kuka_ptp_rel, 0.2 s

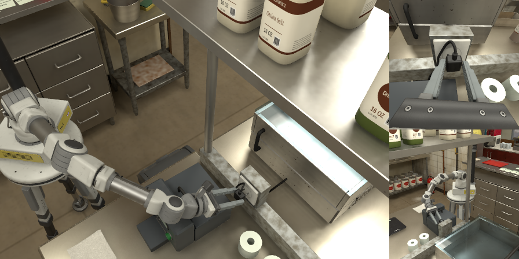R joints 43 78 51 40 16 45 96, 805 -196 1023, 75 51 -42, 56 -83 0, 37. Torso joints 312. Camera 748 -754 2051, -9 62 -78, 99 14 0

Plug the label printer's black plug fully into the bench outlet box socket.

PTP_REL {A1 -1.16, A2 0.37, A3 -0.32, A4 -1.46, A5 -0.07, A6 0.25, A7 0.53}
GRIP(0.0)
